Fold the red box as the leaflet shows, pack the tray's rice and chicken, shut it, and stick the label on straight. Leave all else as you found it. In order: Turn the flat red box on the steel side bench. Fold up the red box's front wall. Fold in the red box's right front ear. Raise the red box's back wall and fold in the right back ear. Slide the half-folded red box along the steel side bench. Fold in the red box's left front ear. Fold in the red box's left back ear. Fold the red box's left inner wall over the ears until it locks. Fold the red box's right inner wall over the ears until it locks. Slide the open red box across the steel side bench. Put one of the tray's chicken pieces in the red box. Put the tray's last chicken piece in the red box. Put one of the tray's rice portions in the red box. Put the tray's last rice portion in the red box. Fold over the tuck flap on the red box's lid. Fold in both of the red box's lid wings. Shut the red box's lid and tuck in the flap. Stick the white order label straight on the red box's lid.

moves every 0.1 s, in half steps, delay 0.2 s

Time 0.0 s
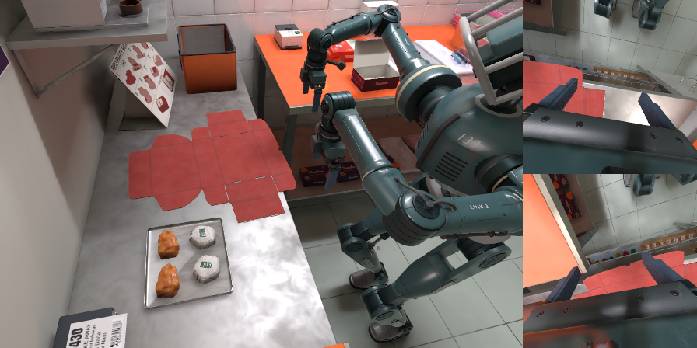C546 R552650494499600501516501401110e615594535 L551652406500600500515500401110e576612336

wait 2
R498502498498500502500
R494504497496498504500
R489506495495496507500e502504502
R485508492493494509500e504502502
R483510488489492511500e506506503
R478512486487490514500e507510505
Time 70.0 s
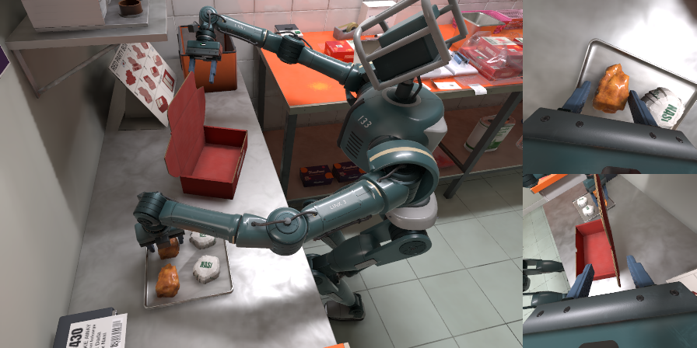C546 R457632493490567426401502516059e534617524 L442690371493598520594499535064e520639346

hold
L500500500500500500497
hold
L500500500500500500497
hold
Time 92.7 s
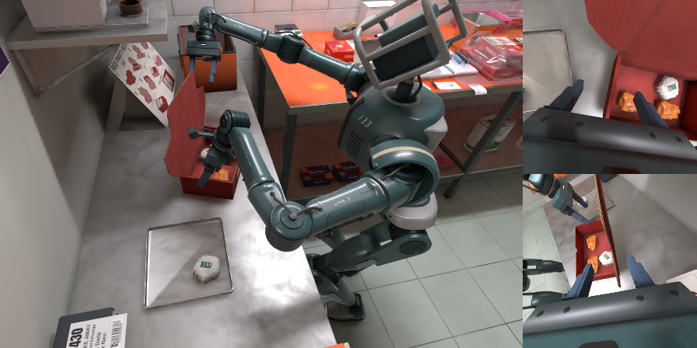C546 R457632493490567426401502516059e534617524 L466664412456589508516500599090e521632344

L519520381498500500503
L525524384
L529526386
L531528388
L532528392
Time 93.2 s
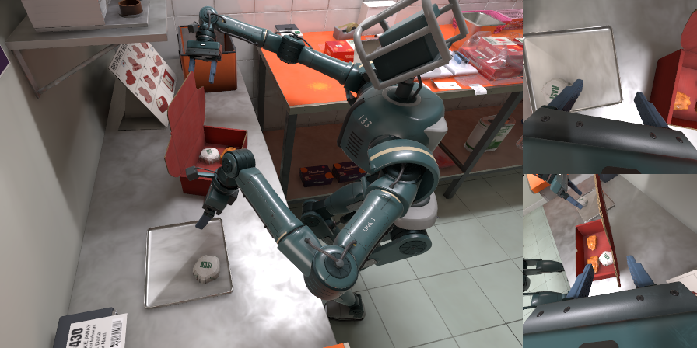C546 R457632493490567426401502516059e534617524 L470668380455589507516500599093e539635320

L531526398
L525522417
L515514442
L508508469
L505504487
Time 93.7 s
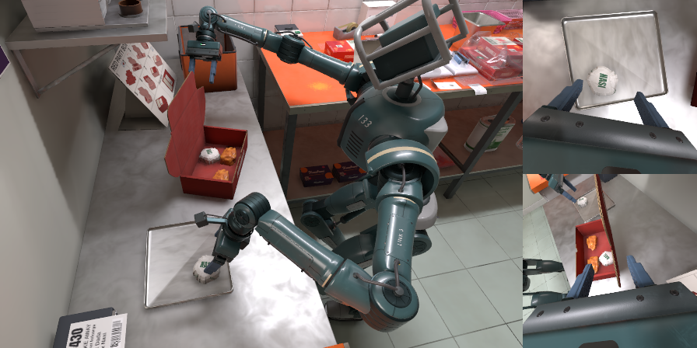C546 R457632493490567426401502516059e534617524 L477675354455589507516500599093e562635307

hold
hold
L494514501
L488530501
L480546504
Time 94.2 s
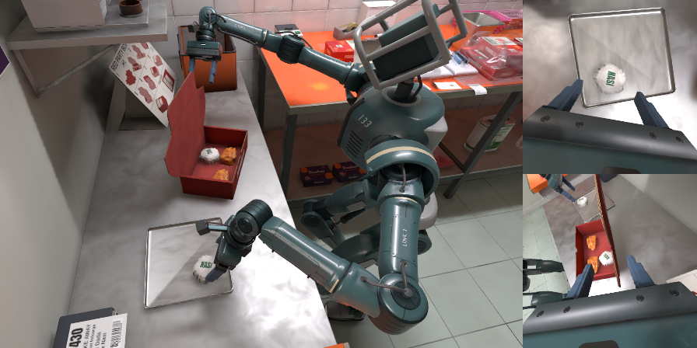C546 R457632493490567426401502516059e534617524 L478676351455589507516500599093e566634305

L476552505500500500497
L478546503
L482534502500500500497
L490518501
L498506502500500500497
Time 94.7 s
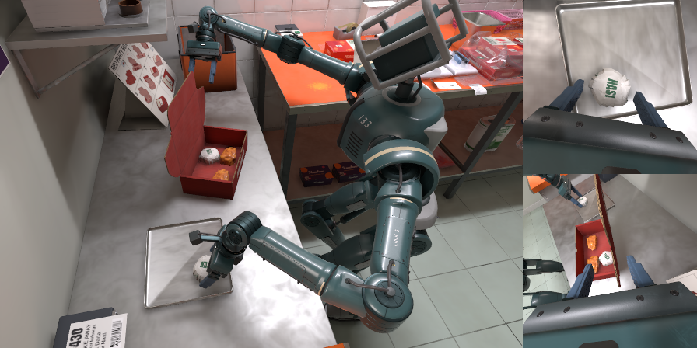C546 R457632493489567426401502516059e534617524 L473688352455589507516500599087e562637307

hold
L500498500500500500497
hold
L500500500500500500497
hold
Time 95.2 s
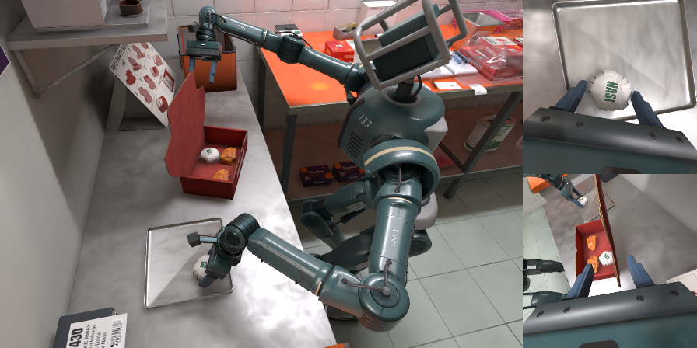C546 R457632493489567426401502516059e534617524 L472689352455589507516500599081e561638308

L500500500500500500497
hold
L500500500500500500497
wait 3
L500486500
L502466502
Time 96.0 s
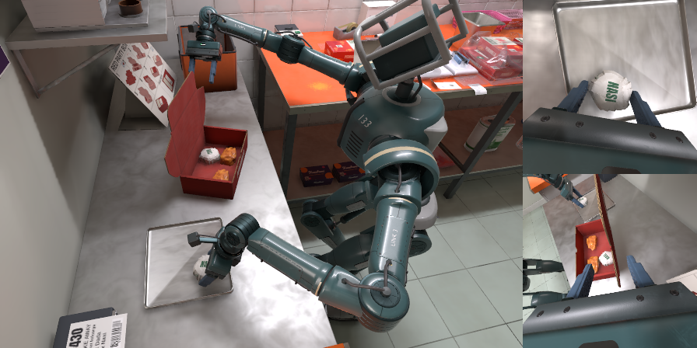C546 R457632493490567426401502516059e534617524 L472689352455589507516500599075e561638308

L507442511e498482498
L511424525
L506424554
L495436583
L484454605
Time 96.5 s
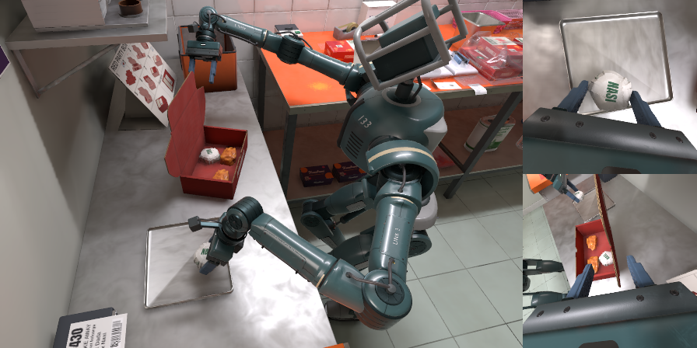C546 R457632493490567426401502516059e534617524 L474676356455589507516500599075e560635308

L477468615
L474474620
L474476620e412488575
L476478620502500502500e423486579
L478484621e427488587
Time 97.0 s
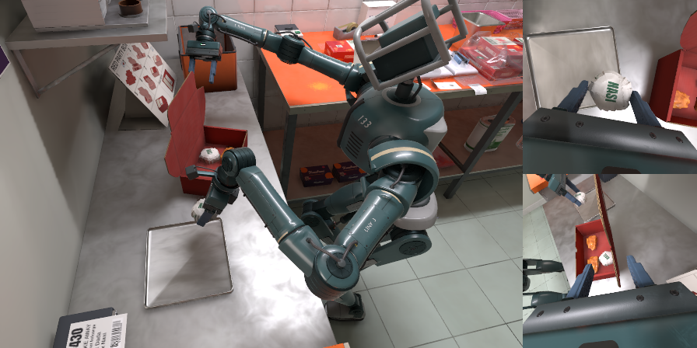C546 R457632493490567427401502516059e534617524 L469665385456589507516500599075e540634320

L480494621e434488594
L482498623500500500500
L484500623
L485506618
L487526598
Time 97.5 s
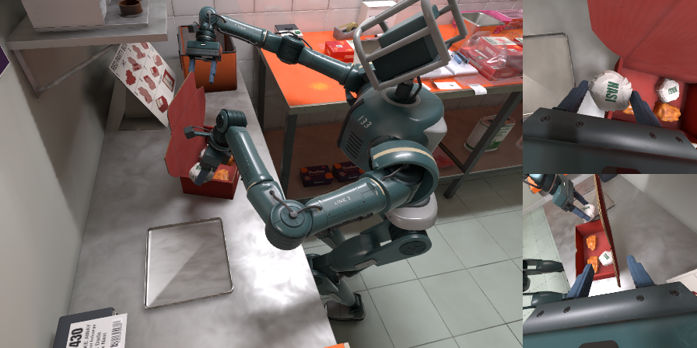C546 R457632493489567426401502516059e534617524 L464663418456590507516500599075e521631345

L486552574
L487574542
L490582519
L493576507
L494564505
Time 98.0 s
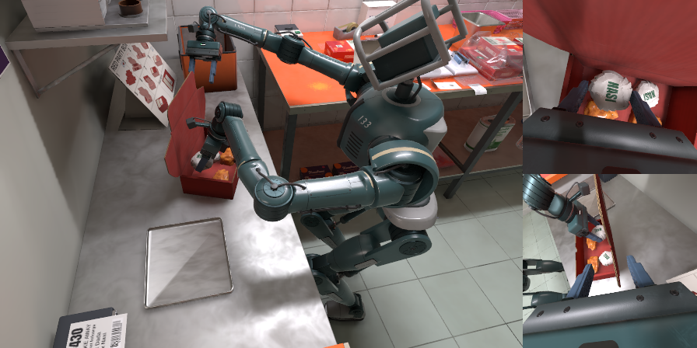C546 R457632493489567426401502516059e534617524 L460675439456589507516500599075e514634365

L494548503
L496534500
L500518500
L500506500
hold
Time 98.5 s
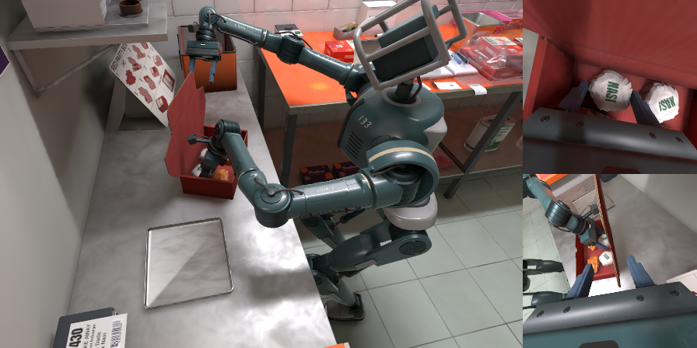C546 R457632493490567426401502516059e534617524 L459689440456589507516500599075e514642367

hold
R497510488500500500497 L500500500500500500513
R493522477 L502498500
R492530467500500502500 L506486499
R491534461500500502479 L514470498
R492534463 L522448497
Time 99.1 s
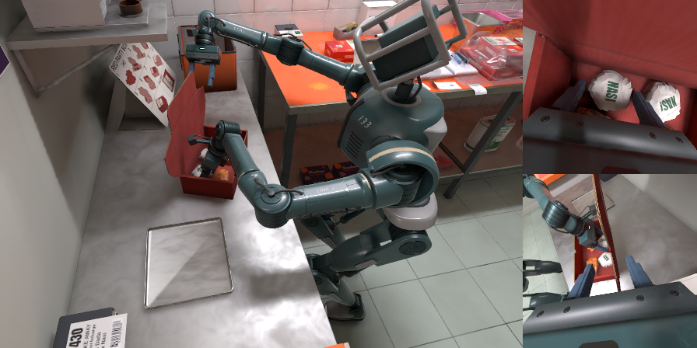C546 R456636490490567427401502516056e534618524 L459689440456589507516500599088e514642367

R494530464500500500476 L526428495
R497526470 L530410495
R497522476498500500470 L538404496500500500497
R498514486 L550404500501500508500
R499504494500500500500 L561406503502502514500
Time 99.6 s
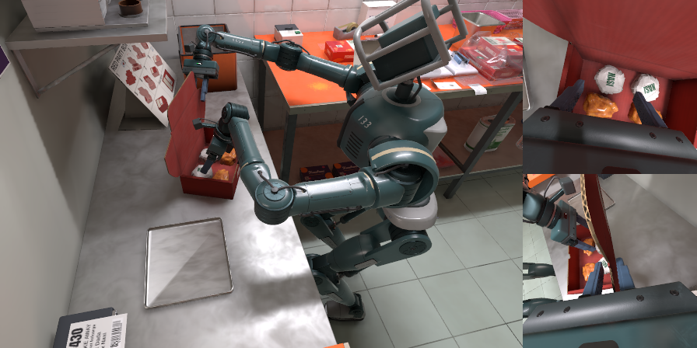C546 R454644480489567427401502516020e533624524 L466671439455589507516500599088e514635364

L567408504504504518497
L569406508504504520500
L554400514502502518497e507438507
R502498502500500502500 L532390518502502514500e506434521
R510500501501500510500 L509386525501502508497e513420527
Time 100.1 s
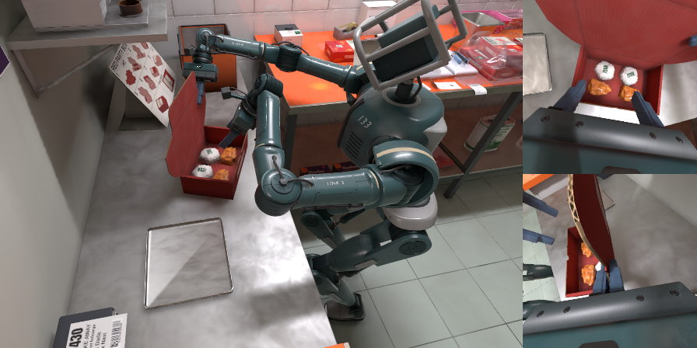C546 R454645479489567426401502516003e533625524 L483645440443581511519500598079e515623361

R518502498502500518500 L489386527500500504500e518416534
R524502497505498522500 L471392531500500504497e517432544
R526504497505498524500e535508556 L454408534
R526506497505498526500 L430440536502500502497
R528506497505498526500 L416476536
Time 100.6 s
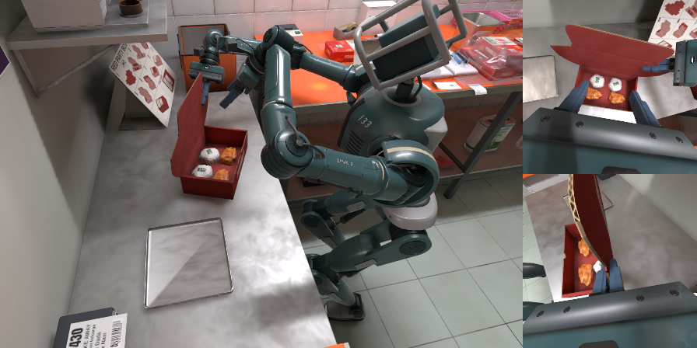C546 R458645479480566428402488517003e538627534 L481616447438578512519500598073e519603369

R524508497503498526500 L419516527500500502497
R522506495503498522500 L438538519
R514504498501498512500 L465544510500500502497
L486538502
L496524498500500500497
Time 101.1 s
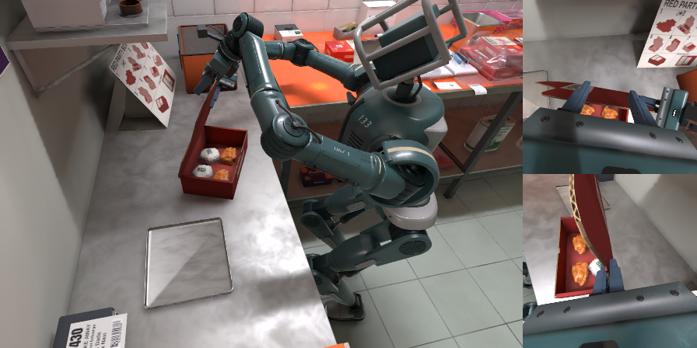C546 R464646478465563430407466516003e547630547 L463614454438577512519500598065e519602381

hold
L502502502500500500497
hold
L502500500500500500497
L516506498
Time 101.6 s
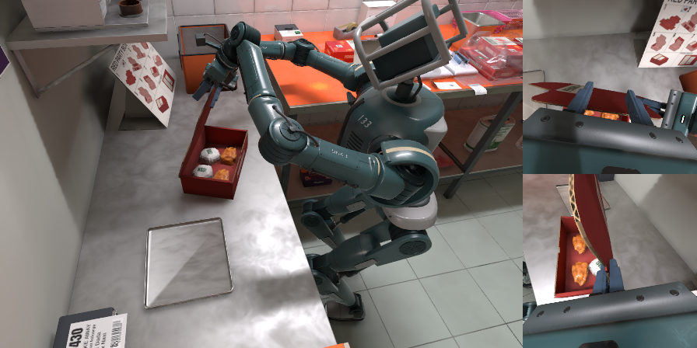C546 R464646478465563430407466515003e548630547 L463619455437577512519500598058e518605381

L532514496
L548526495500502500500
L556536494
L552552496
L540564501
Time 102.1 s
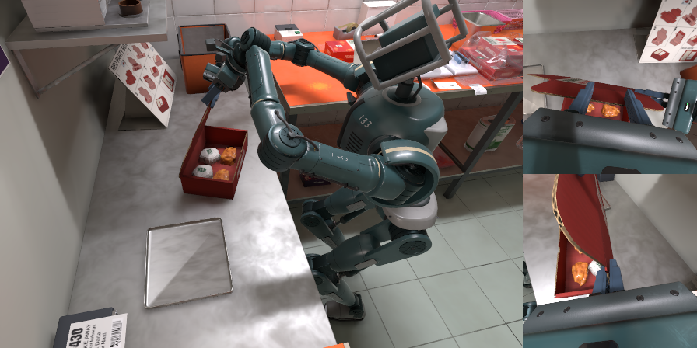C546 R464646478465563430407466515003e548630547 L470622454437577513520500598055e517606377

L523576505
L507580505
L495584507
L489580509500500498500
L477564509
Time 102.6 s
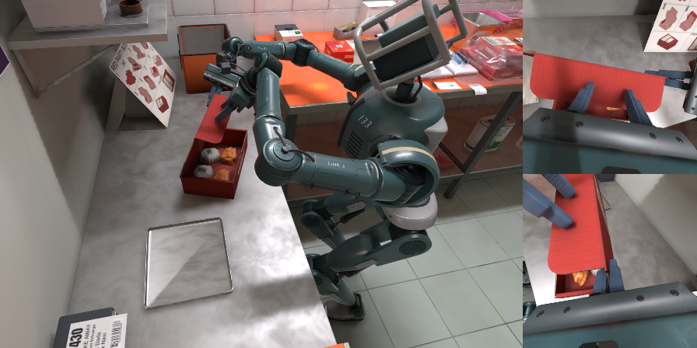C546 R464647478465563430407465515003e548631548 L477639454437576513520500598056e515613373

L467548508
L461532509
L461530509
L470514503
L482506498
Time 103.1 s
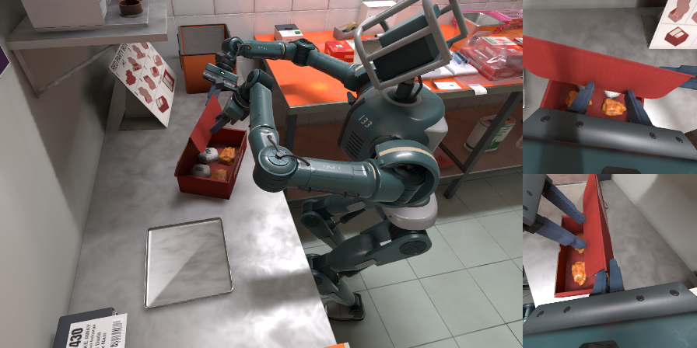C546 R463646478463563432408465518003e548630548 L471650456437577513520500598055e514619375

hold
R509500493
hold
L496500498
L509494495
L525480491
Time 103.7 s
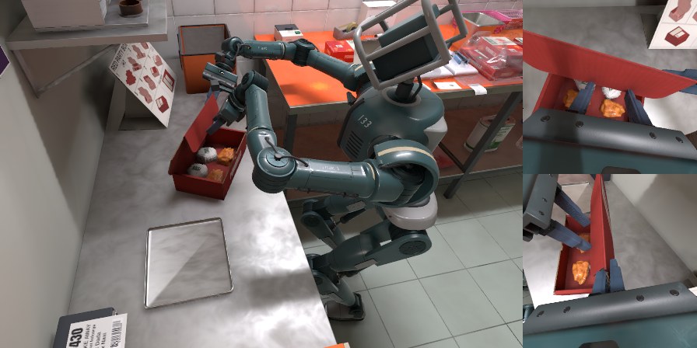C546 R463646479463562431408465518004e548631548 L469651456438577514521500598055e513621375

L536456484500504500500
L539432475500514500500
L528414463500522500500
L514414448498530498500
R498500502504500498500 L505446419498546496500
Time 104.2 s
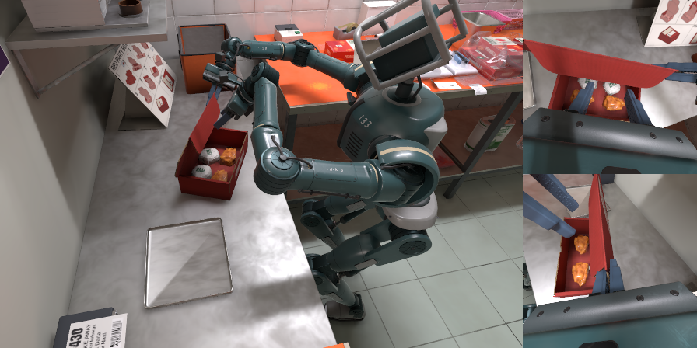C546 R464646477465562429407466516003e548631547 L476642453438577516525499597055e515616370

R494500503504500496519 L500480391495560494500
R492500501503500494500 L496498378495564494500
R492500503503500492527 L494502376495566494500
R491500507505502491500 L482506381495570494500
R492504515507502493513 L466510393494572497500
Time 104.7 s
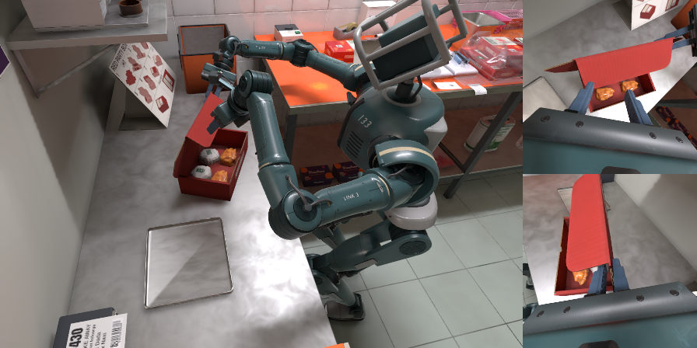C546 R463646478468563429406470516017e547631546 L477630426456580541569500573055e523619343

R494514535515504492500 L440520418489574507500
R496524553523506489503 L419528445488574517500
R495526559527506489500 L408532468488570519500
R494526557527506489500 L407530480488562519500
R497522547521506492500 L426524490490546517500
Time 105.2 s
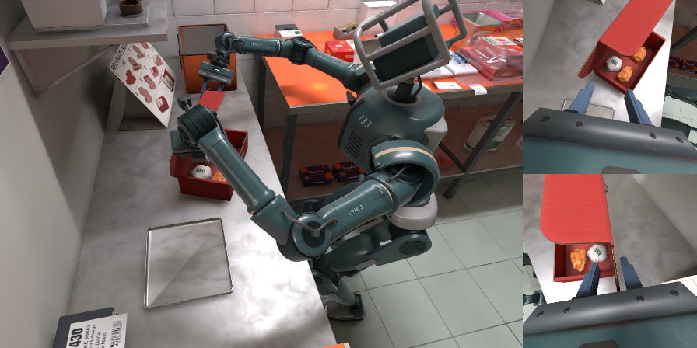C546 R461650486471574439404476516037e545627544 L463634403484582555598509515055e527627335

R498516536515504494500 L451516496493530511500
R500508520510502497500 L475510497497514506500
R501502506504502498503
L500500500498500502500
hold
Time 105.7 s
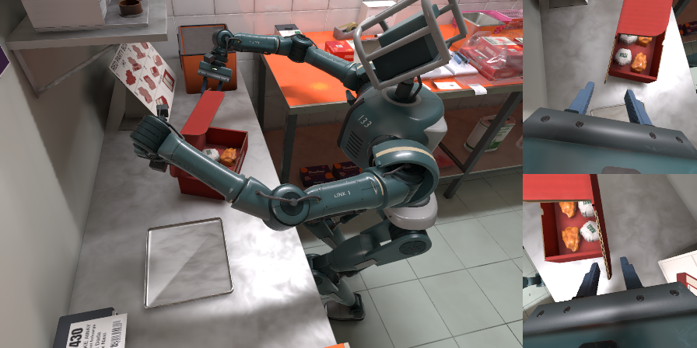C546 R461654496475584452403480516037e545624543 L448639401492584554597519484055e519624350

hold
hold
hold
R498504496500500500495 L497512508500500500495
R497508492500502500500 L494526517500502498500
R497512490500504498493 L489542525500504498493
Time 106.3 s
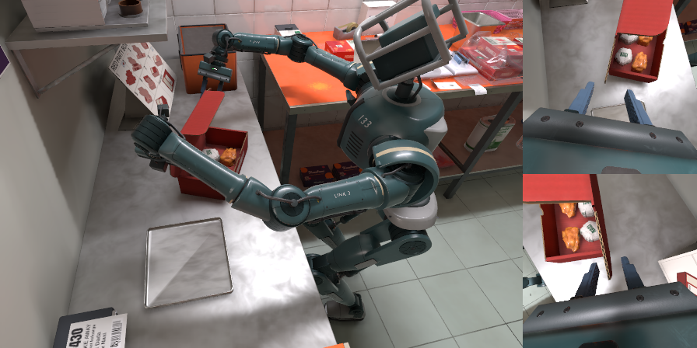C546 R461654496475584452403480517040e545624543 L449639401492584554597520484055e519624350

R497512490498504498500 L488550532
R497508492498504498493 L488554534500502498493
R500502498 L488552532500504498500
R500500500500500500493 L491538525500504500493
L494524515
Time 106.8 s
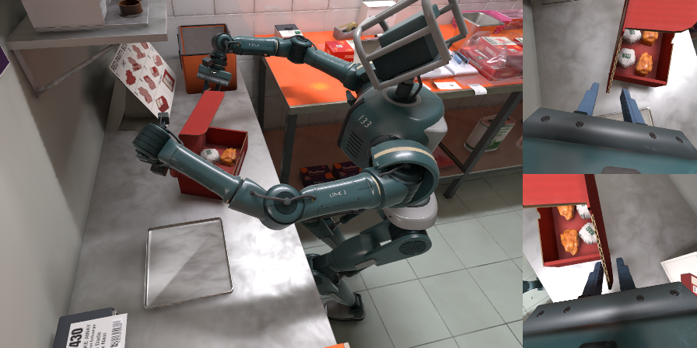C546 R460656494474584452404482520022e544625542 L446650408494584554597518482037e517628355

L499512506500500500494
hold
hold
R500500500500500500494 L500498500500500500493
hold
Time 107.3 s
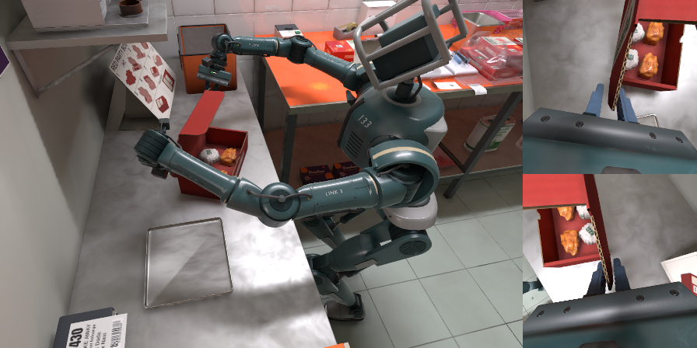C546 R460656494474584452404482520015e544625542 L445656412495584554596518480024e515631358

R500500500500500500497 L500500500500500500494
hold
R500498500500500500497 L500500500500500500497
hold
L498500500500500500497
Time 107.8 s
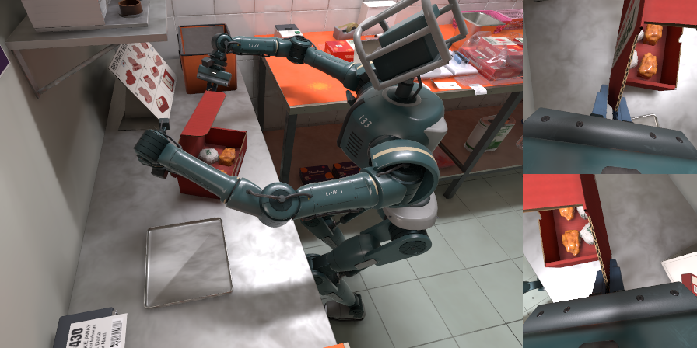C546 R460656493474584452404482520003e544625542 L445656412495584554596518480010e515631358

R500498500500500502504
hold
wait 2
L502498498498500500504
hold
L500500500
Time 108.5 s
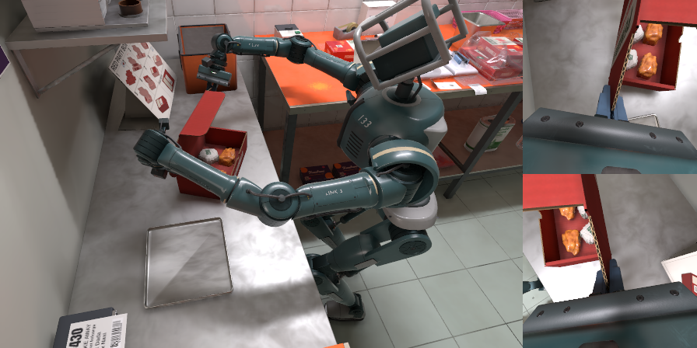C546 R460656494474584452404482520002e544625542 L444656412495584554596518480002e515631358

L500500500500498500500
hold
hold
hold
hold
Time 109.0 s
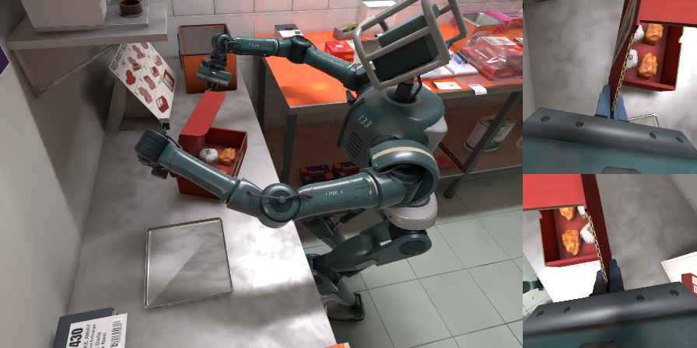C546 R460656493474584452404482520003e544625542 L445656412495584554596518480003e516631357

hold
hold
R500498500
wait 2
R506498499498514500500 L504500500502486500500
R512500497494532501500 L510502501504468500500
R517502492492546503500 L518502500506454497500
R519502490490552503500e541488538 L522502501508446497500
R521504488490556501500 L523502503508444497500
R518504486490558501500 L523502505510442497500
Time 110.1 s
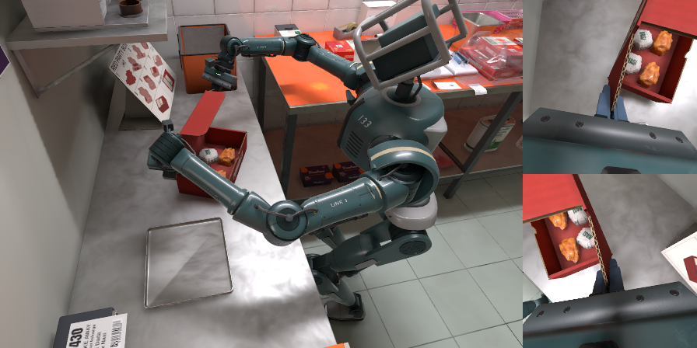C546 R463656493461582457412482545003e549625548 L447656412482582555598518506003e519635348

R516504484490558501500 L521502510510440497500
R514504482490556501500 L519502512508442497500e515492476
R512504481490556501500 L518502514508442497500e509490487
R510502481490556501500 L516500514510442497500e500492500
R508502479490558501500 L514500517510442497500e493490509
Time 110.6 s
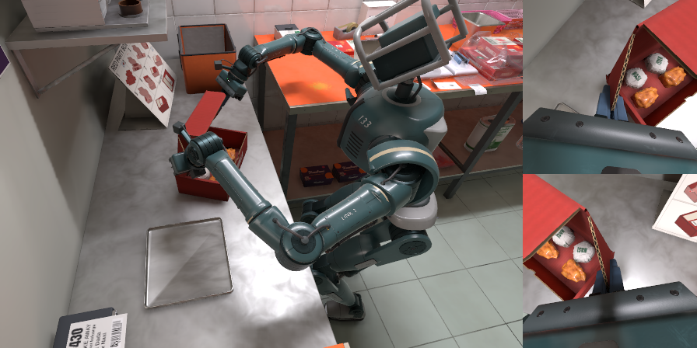C546 R467657489441577475448488585003e555621552 L453657414456577546581513557003e526637336

R506502479490558501500 L512500519508442497500
R501502478490558501500 L510500519508442497500
R499500478490558501500 L508498519508442497500
R500502480492556501500 L506498517510444497500
R500502482492552503500 L506500515508448499500
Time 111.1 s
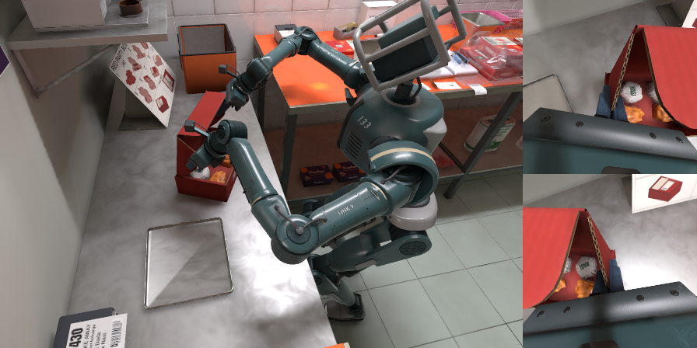C546 R469658483434575502499497600003e548617545 L456658418439576523540504592003e524635339

R503506488495536511500 L507502511507464507500
R505508493500518518500 L509506505506482515500
R510512497503506522500 L510510501505494522500
R510514497505502524500 L512512499505498524500
R510514499505500524500 L512512497503500524500
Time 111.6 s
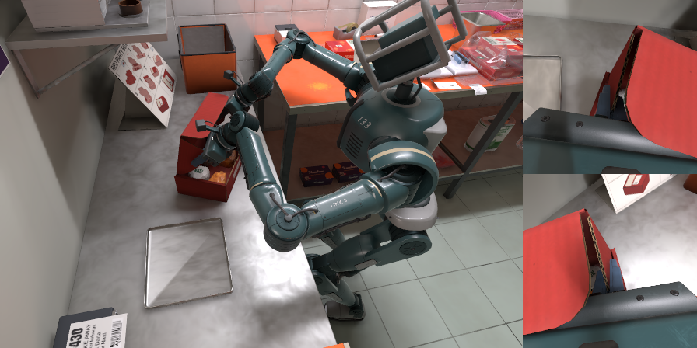C546 R469659479431570520531504595003e540617535 L458659422429570508508497600003e520636347

R510514499505500524500e498508502 L510512497503502524500
R510516501507498523500 L510514497503502524500
R510516499507498523500 L510514497503502524500
R510516501506498521500 L510514497503504522500
R508514499504498518500 L508512499500504518500
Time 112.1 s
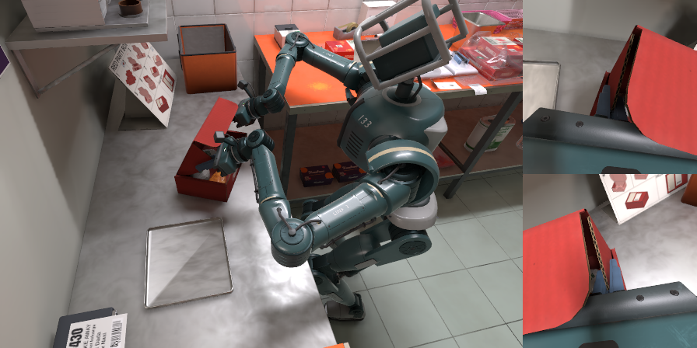C546 R472663479417551522529505596003e540619536 L461663421415551512511495599003e523641341

R506510499503498512500 L504506500501502510500
hold
hold
R500500500
hold
hold
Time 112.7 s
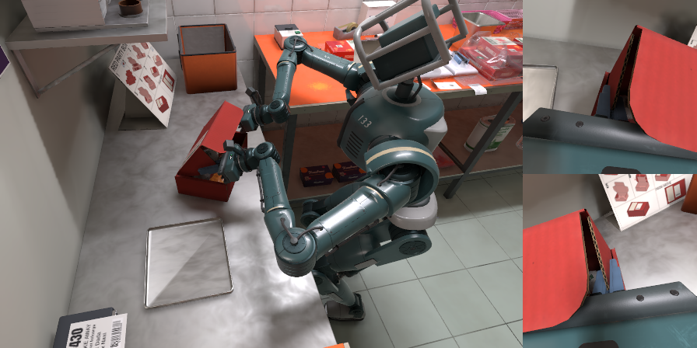C546 R473665479411541523527505596003e540623536 L462665420410540514513495599003e526646338

hold
R500500500500500500500
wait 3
R500500500500500500522 L502500500500500500490
hold
hold
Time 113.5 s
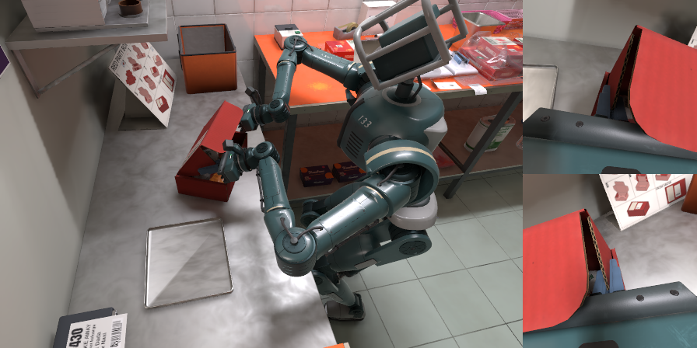C546 R473664479412541522527505596003e540623536 L462665420410541514513495599003e526646338

hold
hold
R512500499
R530500497500500502500
R552496494
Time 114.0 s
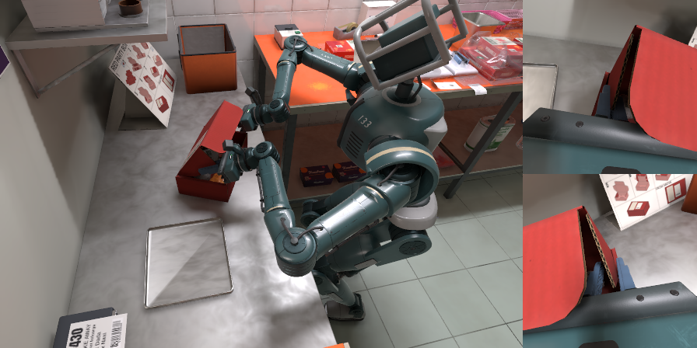C546 R473665479412541522527505596025e540623536 L462665420411542515514494599002e526646338

R574492494500500500497
R573484518501486492500e540480548
R553476554503466477494e601466605
R526468565508448469500e644468628
R500462552510436467483e642476598
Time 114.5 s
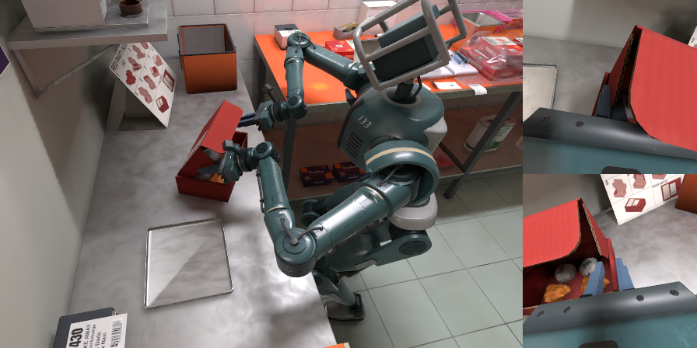C546 R489662480412544516519503598018e543621541 L462665420411542515514494599002e526646338

R477462529509436473500e603466553
R463464512508442479500e552464518
R460466503510446483500
R458468501510446483500
R458470499510446483500
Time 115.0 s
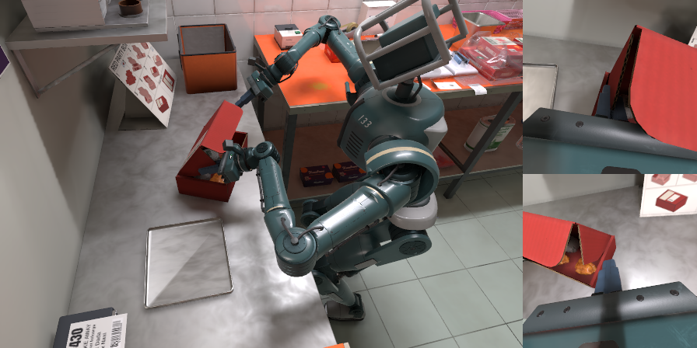C546 R485652490428565476466496594000e572613561 L462665420411542515514494599002e526646338

R457470495510446483500e447510474
R456470487512440481500e425516458
R457474473514434478500e406508434
R457480443514440484500e404496414
R458488416513454492500e408488400
